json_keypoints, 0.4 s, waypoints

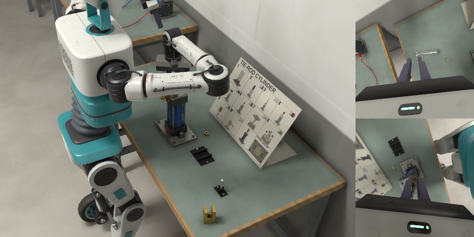R 317 -86 248, 0 0 -100, -85 53 0, 16. L 468 368 310, 33 10 -94, -18 -97 -16, 23. Base. Camera -292 -1310 1278, 35 68 -65, 89 -45 1
{"right": {"points": [317.2, -86.8, 368.3, 332.5, -95.8, 248.3, 302.1, -76.9, 248.3]}, "left": {"points": [428.7, 356.3, 422.7, 464.1, 347.1, 306.4, 471.8, 388.8, 313.4]}, "base": [0.0, 0.0, 0.000]}

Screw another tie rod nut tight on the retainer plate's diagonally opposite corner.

{"right": {"points": [316.0, -86.2, 368.2, 317.4, -96.0, 248.2, 315.6, -76.1, 248.2]}, "left": {"points": [428.6, 356.3, 422.4, 464.0, 347.1, 306.1, 471.7, 388.8, 313.1]}, "base": [-0.1, 0.0, 0.000]}
